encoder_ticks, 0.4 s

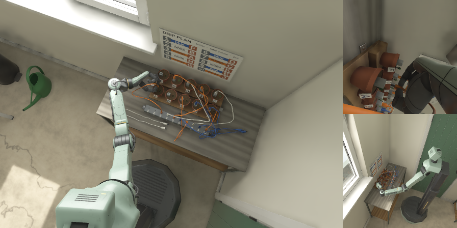R joints -35 32 60 -77 -88 15, 682 121 138, -2 -94 -34, 99 -5 9, 1, tips 24 41 129, 25 67 131, 8 54 76, -14 51 68. Torso joints 625. Base. Camera 230 -150 1519, 22 10 -97, 38 -93 0
1650,2408,2728,1169,1041,2218,1,24,41,129,25,67,131,8,54,76,-14,51,68,625,0,0,2048

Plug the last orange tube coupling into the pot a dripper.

1635,2400,2731,1184,1045,2188,0,24,45,127,26,63,129,8,54,76,-14,51,68,625,0,0,2048
